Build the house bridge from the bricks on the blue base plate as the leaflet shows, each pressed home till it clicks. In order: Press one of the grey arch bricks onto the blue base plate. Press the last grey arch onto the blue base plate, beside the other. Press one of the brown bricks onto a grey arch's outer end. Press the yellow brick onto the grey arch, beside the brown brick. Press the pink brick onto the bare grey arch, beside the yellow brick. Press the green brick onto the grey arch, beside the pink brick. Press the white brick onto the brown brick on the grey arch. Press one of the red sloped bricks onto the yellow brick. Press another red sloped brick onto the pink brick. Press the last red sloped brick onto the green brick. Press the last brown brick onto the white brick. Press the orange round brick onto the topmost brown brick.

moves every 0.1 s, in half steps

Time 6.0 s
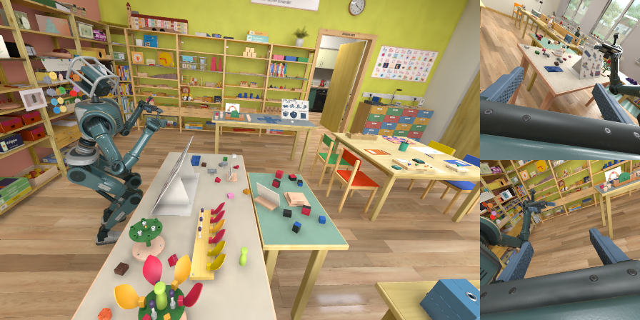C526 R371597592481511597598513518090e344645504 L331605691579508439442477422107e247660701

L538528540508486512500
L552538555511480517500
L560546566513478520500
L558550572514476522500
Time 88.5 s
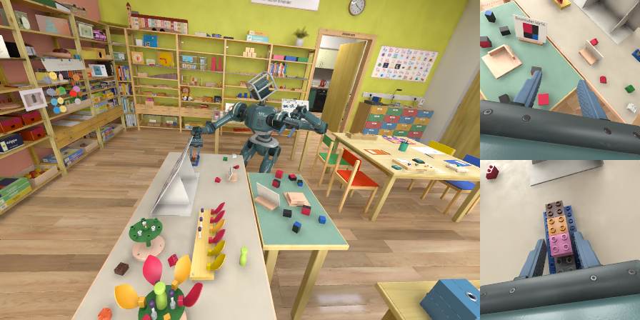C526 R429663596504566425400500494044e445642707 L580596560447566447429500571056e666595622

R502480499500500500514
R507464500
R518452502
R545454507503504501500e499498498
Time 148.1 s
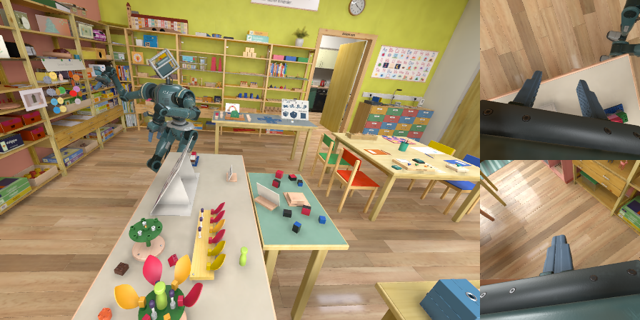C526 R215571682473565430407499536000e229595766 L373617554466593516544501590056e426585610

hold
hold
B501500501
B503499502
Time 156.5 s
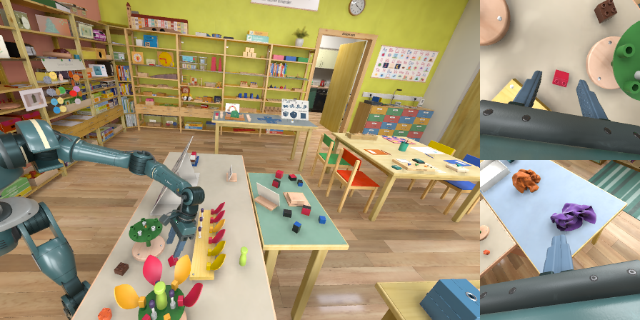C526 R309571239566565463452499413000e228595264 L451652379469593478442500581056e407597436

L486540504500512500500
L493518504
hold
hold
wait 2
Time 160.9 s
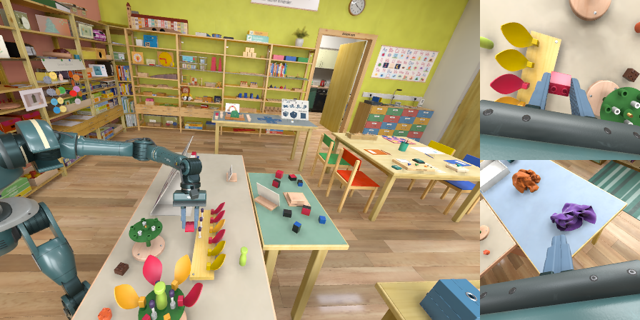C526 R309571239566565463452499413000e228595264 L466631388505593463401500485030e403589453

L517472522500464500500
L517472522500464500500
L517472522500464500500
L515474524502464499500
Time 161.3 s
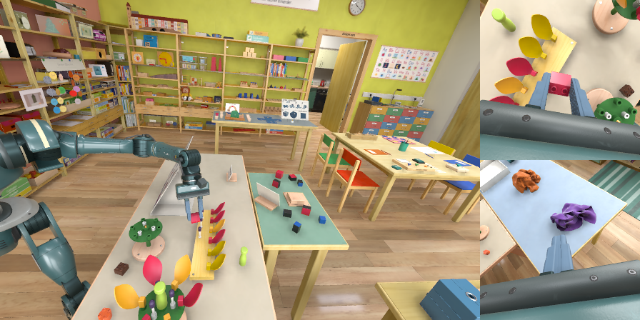C526 R309571239566565463452499413000e228595264 L469624393515593466409499458030e402587456

L516474525502464499500
L516474525500464500500
L515474526499464498500
L514474529499464498500
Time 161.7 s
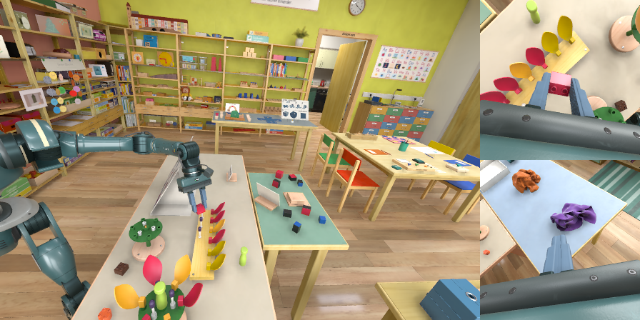C526 R309571239566565463452499413000e228595264 L473619398523593471422500437030e401585459

L514476529500464500500
L514476529500464500500
L514478529502464499500
L514478529502464499500
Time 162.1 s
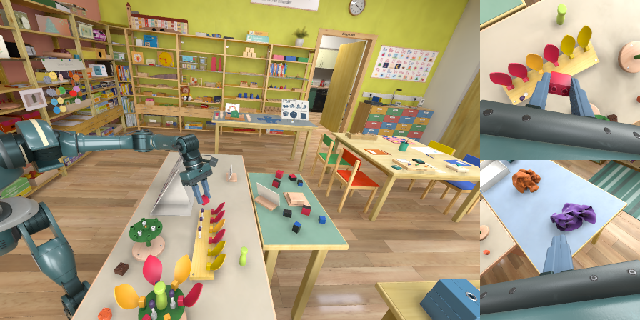C526 R309571239566565463452499413000e228595264 L476613405532593479446500416030e401583460

L511480528500468500500
L509486521500476500500
L506492513501486502500
L503496505500494500500
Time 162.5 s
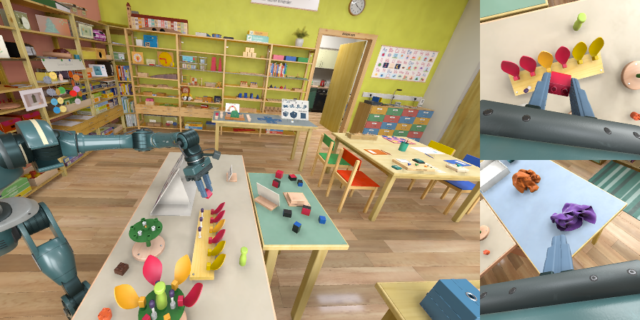C526 R309571239566565463452499413000e228595264 L478610410534593486463500407030e401582459

hold
hold
hold
hold
B499503502
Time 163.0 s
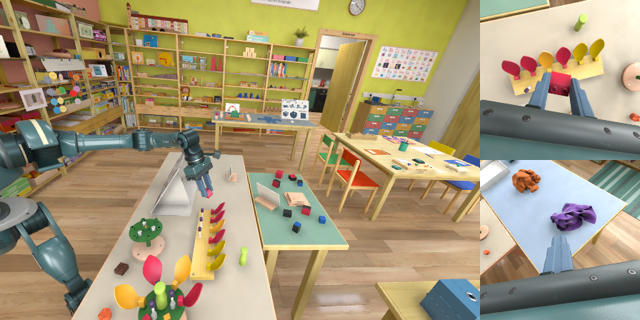C526 R309571239566565463452499413000e228595264 L478610411535593486464500407030e401582460

B497507504
B494510506
B492513507
L498500501 B491517509
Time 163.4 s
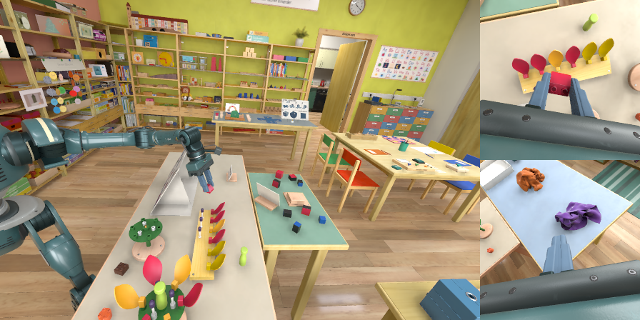C526 R312571243567565464453499412000e230595268 L478610418535593487465500406030e400582466

B490520511
B488522512
B487525514
B486527515
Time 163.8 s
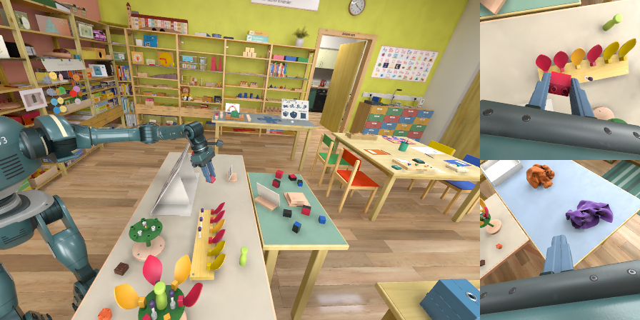C526 R321571257568565467457500410000e237595276 L478610439536593488469500405030e399582482

B484529516
B482532518
B482534519
B481535519
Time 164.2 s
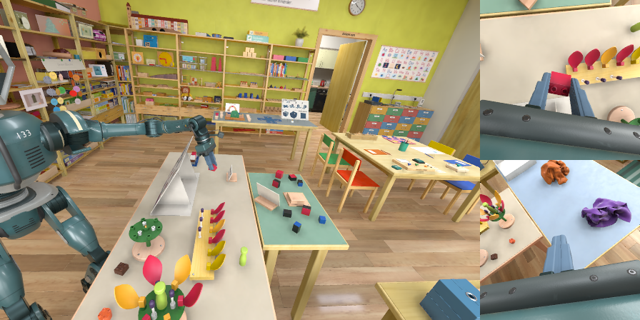C526 R330571276570565471462499407000e245595289 L478610466536593490475500403030e396582503

B480536520
B480536520
B480537521
B480537521
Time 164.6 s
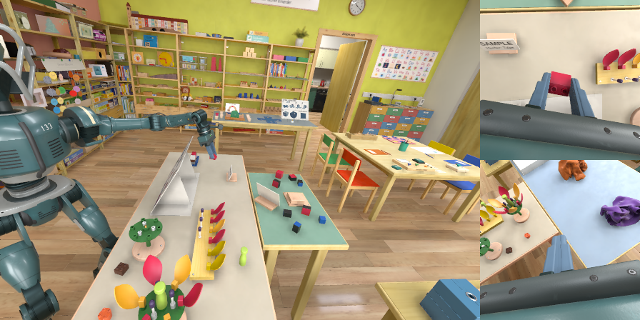C526 R340571297571565475468499405000e254595305 L475610496537593492481500402030e391582528

B479538521
B479538521
B480537520
B481536520
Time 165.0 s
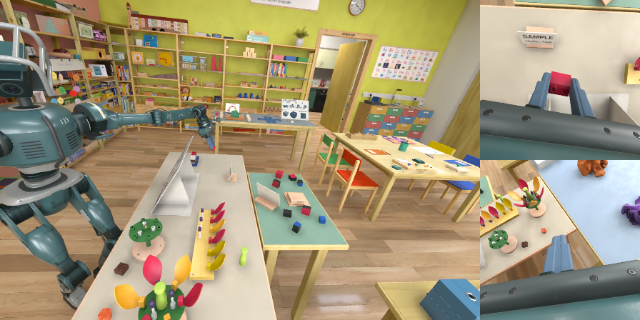C526 R348571319573565480474499403000e261595322 L470610527537593495487500401030e384582553

B482534519
B482533519
B483531517
B484530516
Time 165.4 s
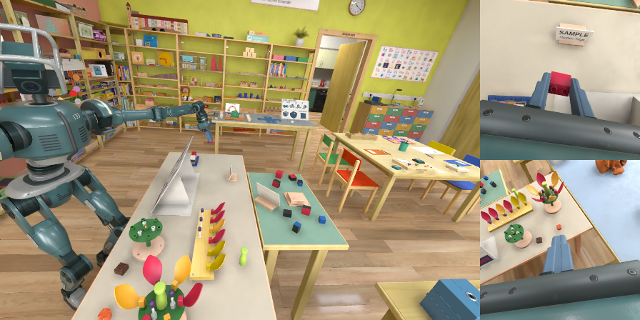C526 R354571339574565484480499402000e268595337 L464610553538593497493500400030e376582575

B485527515
B487524514
B488522512
B490519510
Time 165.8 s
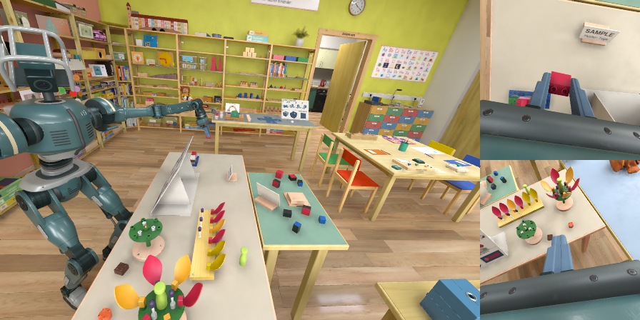C526 R357571354575565487484499401000e272595349 L459610572538593498497500400030e370582591

B491516509
B493513508
B495510506
B497506503
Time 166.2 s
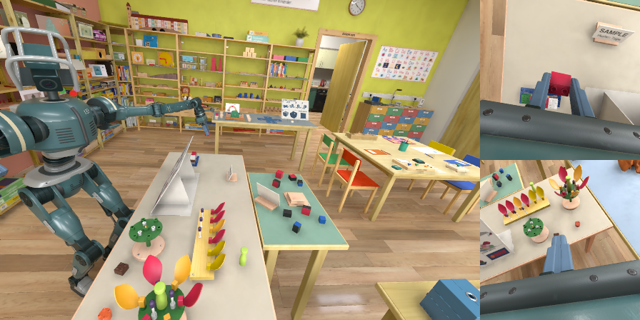C526 R359571361575565489486499401000e274595355 L456610582538593499499500400030e366582600

B499503501
hold
hold
hold
hold
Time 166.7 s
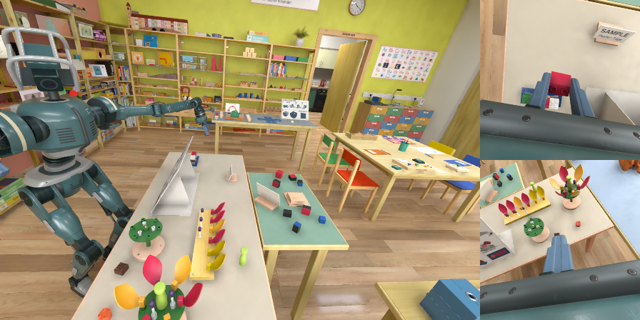C526 R359571361575565489486499401000e274595356 L456610582538593499499500400030e366582601

L497504502500494500500
L493510504500488500500
L489516505500480500500
L484522508500470500500
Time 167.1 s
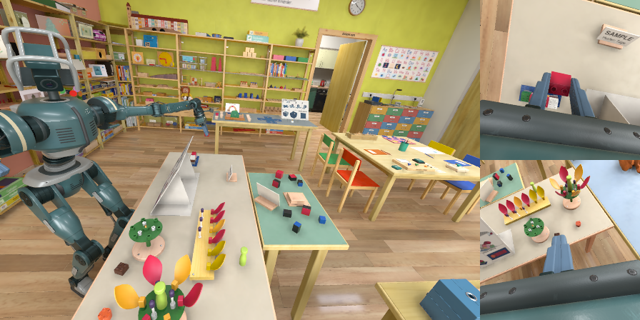C526 R359571361575565489486499401000e274595356 L455611583538593502506500400030e364582602

L482526509500466500500
L480528510500464500500
L480528510500462500500
L480528510500462500500
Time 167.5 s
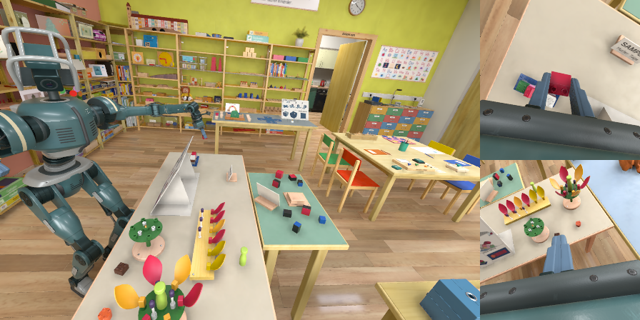C526 R359571362575565489486499401000e274595356 L450618585535593513535499406030e362583604

L480528510501464502500
L479528509501464502500
L479528509500462500500
L478526510500464500500
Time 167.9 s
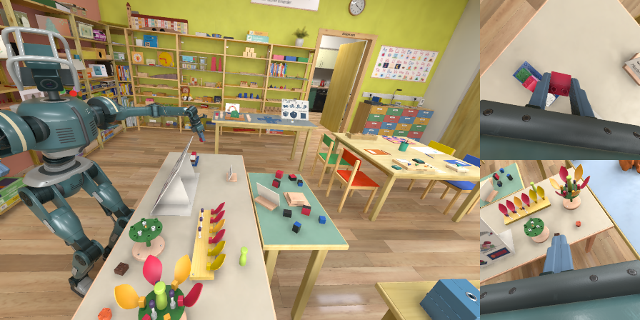C526 R359571362575565489486499401000e274595356 L446624587530593522560500420030e361584604

L478528510500464500500
L479528509500462500500
L479528509500462500500
L479528509500464500500
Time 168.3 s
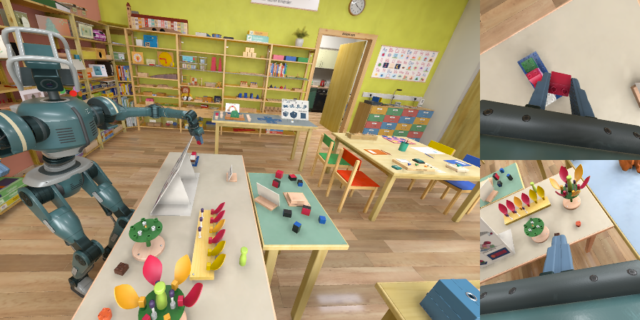C526 R359571362575565489486499401000e274595356 L441631589522593530581500441030e361586604

L478528507500464500500
L478528507500462500500
L478528507502462499500
L478528507501464502500
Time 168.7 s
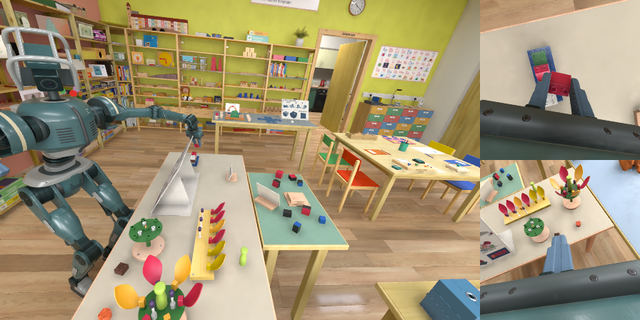C526 R359571362575565489486499401000e274595356 L436637591513593535594500466030e361587604

L478528507500464500500
L477528505500464500500
L477526505500466500500
L482524505500468500500
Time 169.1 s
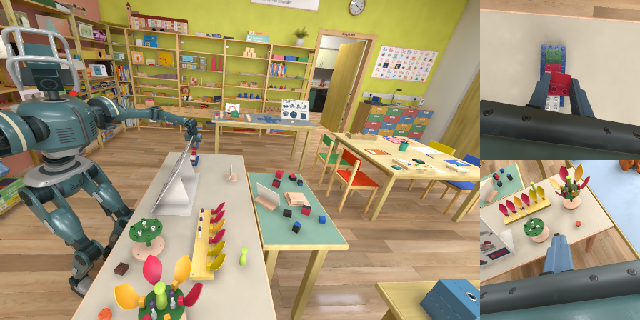C526 R359571362575565489486499401000e274595356 L431643592503593537600500493030e361589603

L486518504500476500500
L491510501500484500500
L496506500
hold
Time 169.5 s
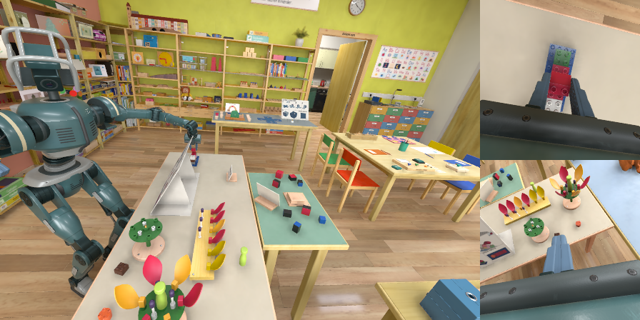C526 R359571362575565489486499401000e274595356 L429646593498593537600500507030e362590603

L500500500
hold
L499500503
L500502514
L499504527
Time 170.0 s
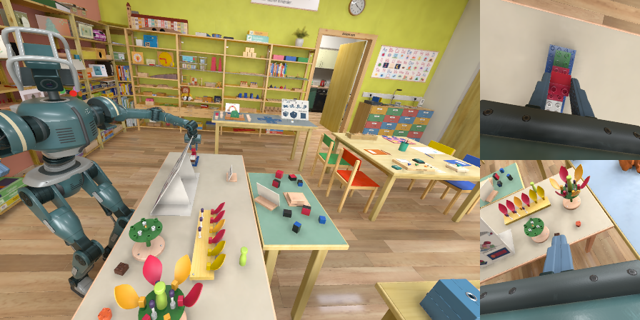C526 R359571361575565489486499401000e274595356 L429646594498593537600500506030e361590603

L498508544
L496512553
L497520540499498498500
L499526520
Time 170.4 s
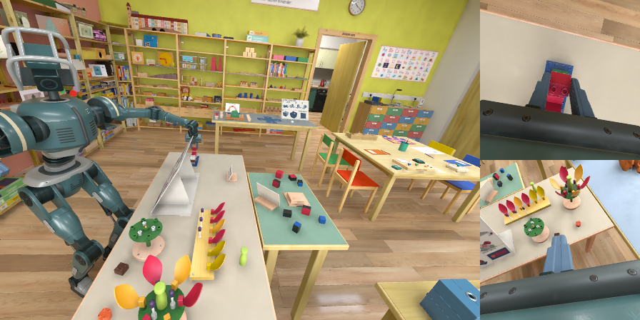C526 R359571362575565489486499401000e274595356 L428649603498593537600500507030e358589605

L500526507500500500500
L500520500
L499510498
hold
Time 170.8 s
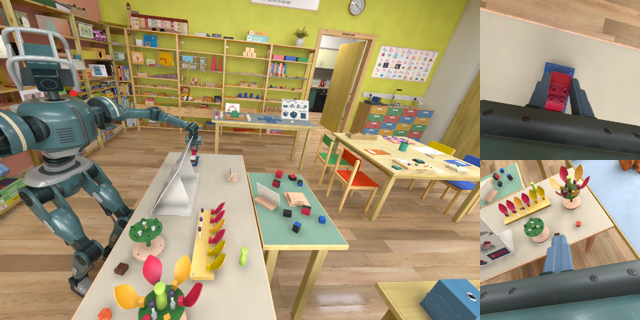C526 R359571362575565489486499401000e274595356 L428654604498593537600500507030e358590605

L500500500
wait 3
L502502499
hold
L502504499
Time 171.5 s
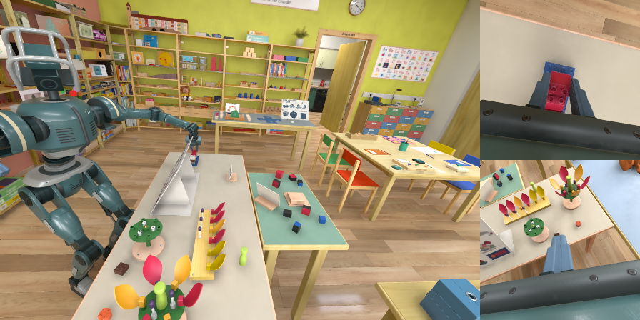C526 R359571362575565489486499401000e274595356 L428654604498593537600500507030e359590605

L500508500
L499516498
L499522498498502501500
L499534498
